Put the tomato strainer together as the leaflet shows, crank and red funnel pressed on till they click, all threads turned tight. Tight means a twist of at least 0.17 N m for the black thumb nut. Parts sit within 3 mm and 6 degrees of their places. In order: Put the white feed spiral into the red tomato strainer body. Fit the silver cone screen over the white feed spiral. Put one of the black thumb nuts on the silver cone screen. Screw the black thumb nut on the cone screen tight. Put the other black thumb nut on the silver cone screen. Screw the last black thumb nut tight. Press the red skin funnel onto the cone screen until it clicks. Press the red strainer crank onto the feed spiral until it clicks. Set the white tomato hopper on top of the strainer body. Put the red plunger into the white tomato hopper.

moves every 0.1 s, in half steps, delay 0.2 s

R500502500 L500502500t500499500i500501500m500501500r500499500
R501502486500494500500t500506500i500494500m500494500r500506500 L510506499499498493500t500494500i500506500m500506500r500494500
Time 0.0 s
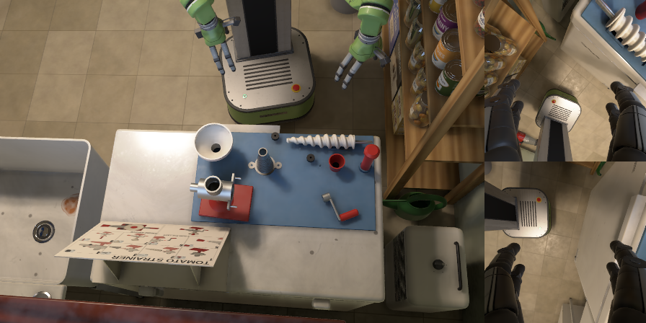C569 R451823466517599499517496401126t518426647i518574647m482574647r482426647e430791537 L558823441497599486416490447126t518574647i518426647m482426647r482574647e537787520

R505502462500486500500t500512500i500489500m500489500r500511500e507498455 L524514498499494483500t500488500i500512500m500512500r500488500
R511502436500478500500t500511500i500489500m500489500r500511500 L540522495498490473500t500489500i500511500m500511500r500489500
R514500415500472500500t500509499i500490499m500490499r500510499 L551526489496490464500t500491500i500511500m500511500r500489500
R494504406496472508500t500506500i500489500m500489500r500511500 L560518478491488455500t500494500i500511500m500511500r500489500
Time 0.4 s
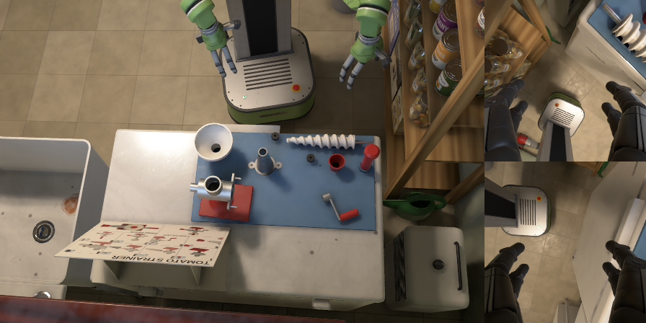C569 R452823461517599501523497403114t518435647i518565647m482565647r482435647e431791533 L562825441505599485417496444113t518565647i518435647m482435647r482565647e537788520

R460510406490474522500t500505500i500489500m500489500r500511500 L566512470485488448500t500495500i500511500m500511500r500489500
R425514417483480533500t500505500i500488500m500488500r500512500 L564498461478490446500t500495500i500511500m500511500r500489500
R402514431478488542500t500507500i500489500m500489500r500511500 L556484455472494448500t500493500i500511500m500511500r500489500
R390508438475494548500t500508500i500490500m500490500r500510500 L543470448465500449500t500492500i500510500m500510500r500490500
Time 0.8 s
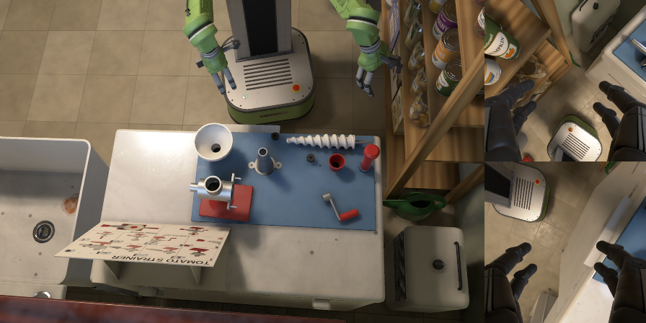C569 R448825441507600501542498409092t518444647i518552647m482552647r482448647e433788515 L576828435538590480424518437091t518556647i518448647m482448647r482552647e535793520

R389496440473494549500t500508500i500495500m500495500r500505500 L531460447463504450500t500492500i500504500m500504500r500495500
R392484437473492549500t500509500i500496500m500496500r500504500e498514491 L516450445460508453500t500492500i500503500m500503500r500497500e492516509
R395474434474492550500t500498500 L501440442457512455500t500502500
R398462435474490550500t500506500i500484498m500484498r500516498 L483432443457518458500t500494500i500516498m500516498r500484498
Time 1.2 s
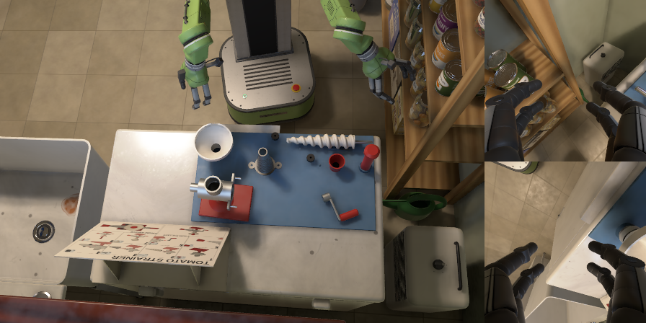C569 R425825427476596484548498412072t518453647i518542647m482542647r482458647e433791509 L586820424566565462433528431072t518546647i518458647m482458647r482542647e533800521

R402452436473490552500t500503500i500499500m500499500r500501500 L468428443456522461500t500499500i500501500m500501500r500499500
R408440441473488552500i500503500m500503500r500497500 L450424448455526465500t500496500
R414428442474488553500t500502500 L436422452457532468500t500497499
R422418445476488555500 L421422459460536471500
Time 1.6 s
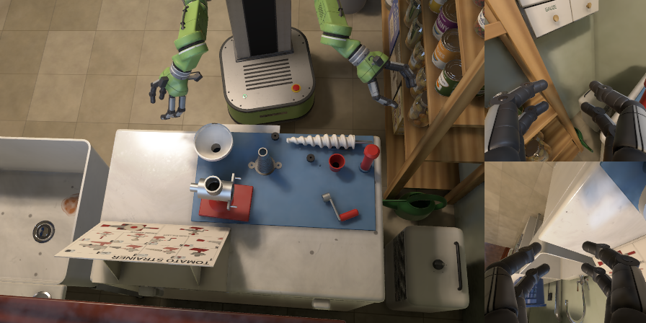C569 R403816412446577467555502416060t518458647i518535646m482535646r482465646e432793506 L582805411573529439432526431062t518543647i518465646m482465646r482535646e530804524

R431408449476488555500 L409424464461538473500
R442400452477486553500e496502498 L400428472464540476500
R451394458478484555500 L394434480468542477500
R462388461481484558500 L389440489470544480500
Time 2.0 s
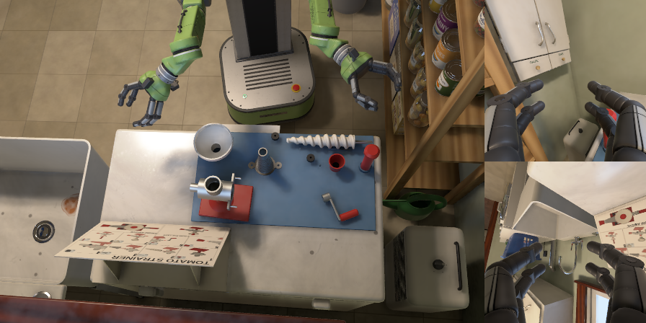C569 R387797400426547451560510420064t518460647i518540646m482540646r482460646e431796503 L564788401558496419421523443063t518540646i518460647m482460647r482540647e529808527

R473384465481486558500 L384446496473546481500
R484382469482484557500 L382452503477546482500
R495380473484484558500 L381458511480546483500
R508380478485484560500 L379462521483546483500
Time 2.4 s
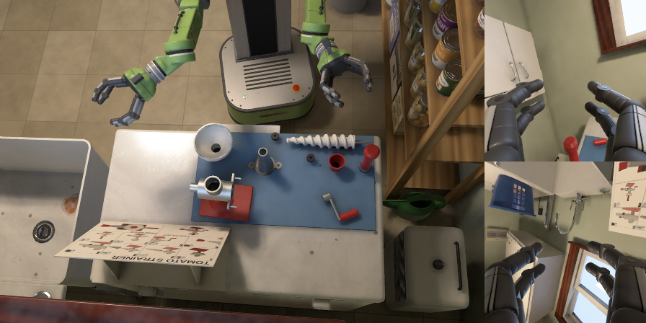C569 R379773391421509439561525425064t518460647i518540646m482540646r482460646e430796501 L540775399529473408410525464063t518540646i518460647m482460647r482540647e527811530

R520382483487484558500 L377468528486546483500
R529384488489484559500 L379478534491546484500
R538390492491484560500 L379486539494546481500
R547394497491484560500 L380498544499548480500
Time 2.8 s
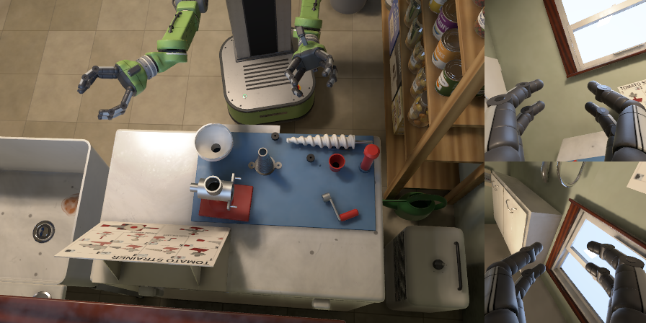C569 R381747386432473432555542428064t518460647i518540646m482540646r482460646e429796499 L514767403496462408406533491063t518540646i518460647m482460647r482540647e527813533

R554402502493486560500 L381510548506548479500
R559410505496486561500 L386526551515546477500
R563418507498488559500 L390540556522544476500
R566428510499490561500 L400550561526544475500
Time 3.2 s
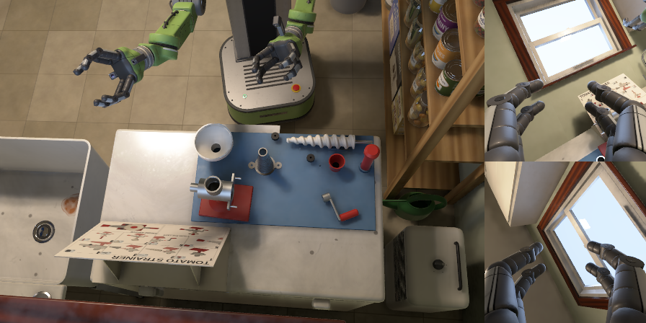C569 R392725384456446428540560431064t518460647i518540646m482540646r482460646e427796496 L488768412461467414414546521064t518540646i518460647m482460647r482540647e527808538

R570440512502490561500 L408558565532542473500
R570450512503492560500 L416564571535540470500
R567462511506494560500 L425568579537540469500e502478512
R562474511509496560500e487486498 L437570587537538466500e502502509
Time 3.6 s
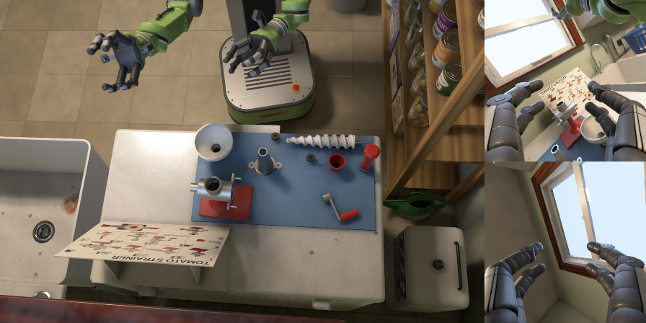C569 R406710385487434426516572433064t518460647i518540646m482540646r482460646e425795495 L467779424434493425434552554064t518540646i518460647m482460647r482540647e528797544

R556488510513498559500e488482502 L452568592536534462500e502506506
R548500507518502558500e491478505 L469566597533530459500e502502509
R541512505522504557500e491478505 L488566597531524453500e502500509
R528524505525504555500 L509568594530518449500e505500509
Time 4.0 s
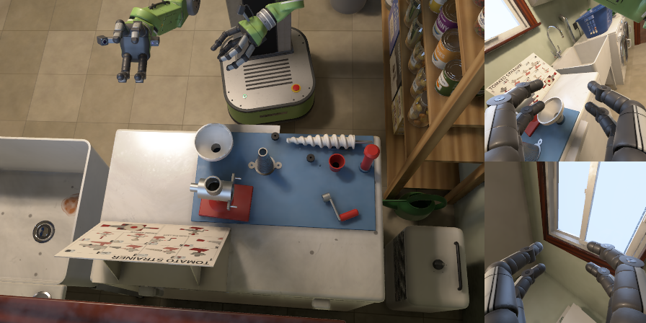C569 R421705386517443420480578440064t518460647i518540646m482540646r482460646e422791495 L453796445420532449467547582064t518540646i518460647m482460647r482540647e529796548

R518532506527506553500 L531566586529510447500e505502509
R505538506528510552500 L553566575527502446500e505504509
R495544510530512551500 L570562564524496445500e505502509
R482548513531514549500 L583558555522490442500e506502508
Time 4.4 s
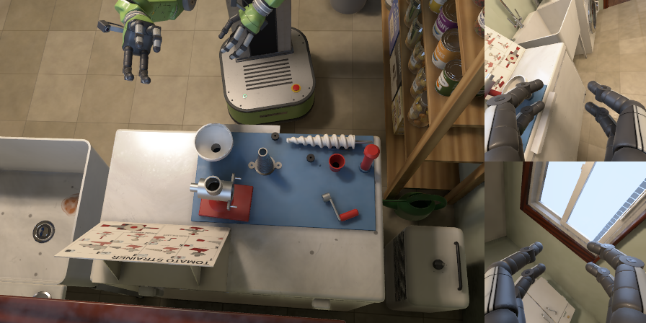C569 R425711386529464411452574454064t518460647i518540646m482540646r482460646e421787496 L458809462432564463487539591064t518540646i518460647m482460647r482540647e530796550

R470550515533516548500 L592556548518484443500e506504508
R457554518536520546500 L593556539515480446500e506510508
R446554522535522544500 L588556533513480450500
R434556527535522541500e489486499 L576554525512484456500
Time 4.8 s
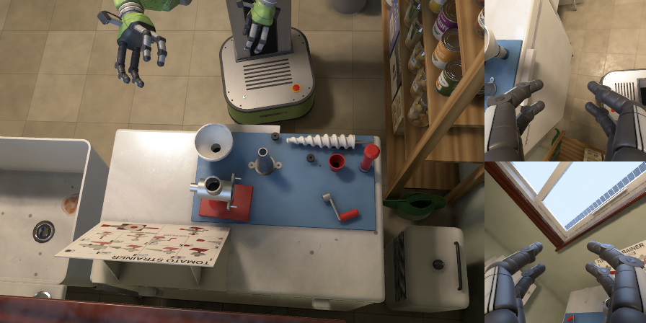C569 R420722389526496404423560476064t518460647i518540646m482540646r482460646e419783498 L476821473465589469491530595064t518540646i518460647m482460647r482540647e532797553

R426558531536524540500e489490493 L562550518512486464500
R416560534539528537500e489492491 L547542512508490472500
R409560538540530535500e492488494 L533532508504492481500
R409560535539528530500 L519520507502496487500
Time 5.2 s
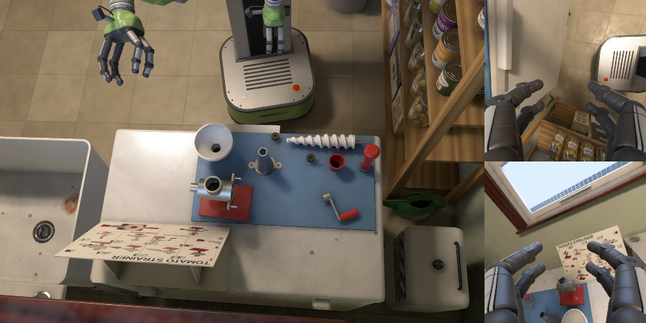C569 R403736395503529404406533507064t518460647i518540646m482540646r482460646e417781498 L493833478497597475488525596064t518540646i518460647m482460647r482540647e533798555

R414560528536526527500 L508508504
R426556521531522521500
R438550513526518515500 L500502500
R452538509520514512500
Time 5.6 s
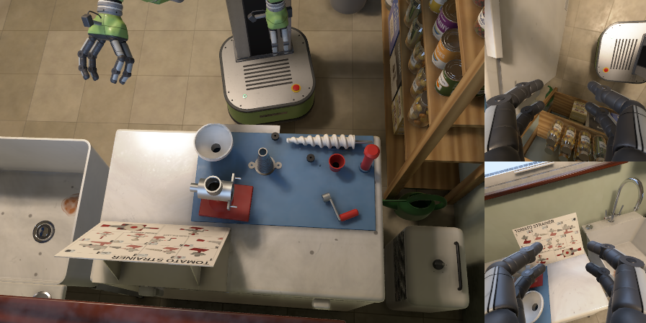C569 R386748401480548415405512528064t518460647i518540646m482540646r482460646e416779498 L496835479503597476488524596064t518540646i518460647m482460647r482540647e534798555

R467528507515510508500
R481516506510506505500
hold
R498502501500502500500
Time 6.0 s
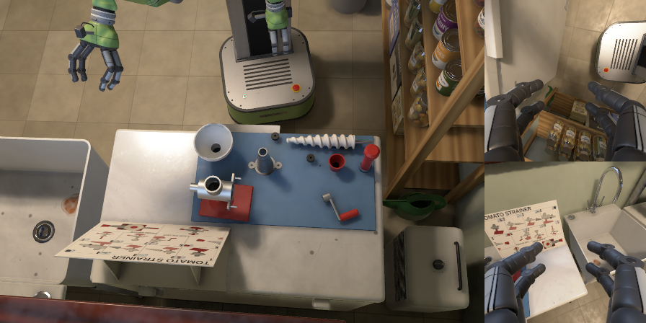C569 R376755403470557424407501537064t518460647i518540646m482540646r482460646e415778497 L495835478503597476488524596064t518540646i518460647m482460647r482540647e534798555

hold
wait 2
R503502503 L501502502
L501504502
hold
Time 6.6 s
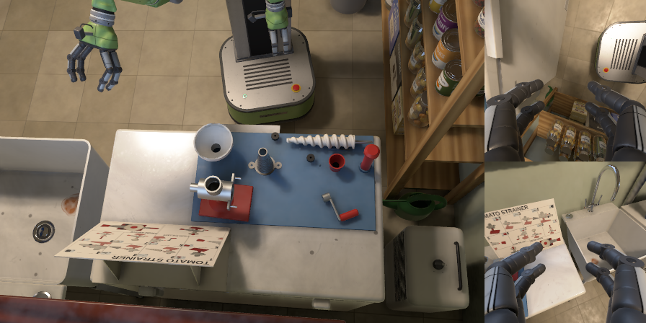C569 R375755403469557424408500539064t518460647i518540646m482540646r482460646e415778497 L495835478503597476488524596064t518540646i518460647m482460647r482540647e534798555

hold
hold
R501502502 B502501499
B509504497
L501502502 B518508494
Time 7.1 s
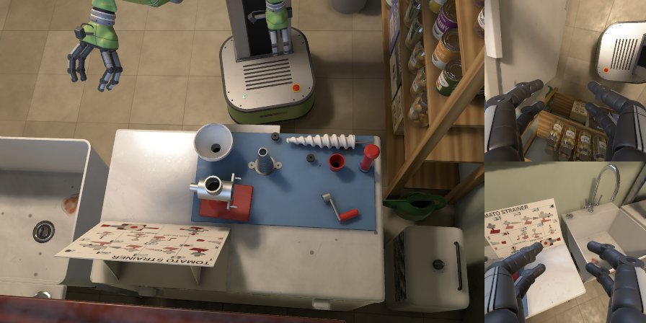C569 R376756403469557424408500539064t518460647i518540646m482540646r482460646e415778497 L496836478503597476488524596064t518540646i518460647m482460647r482540647e534798555

B527511491
B535515489
B542518486
B548520484
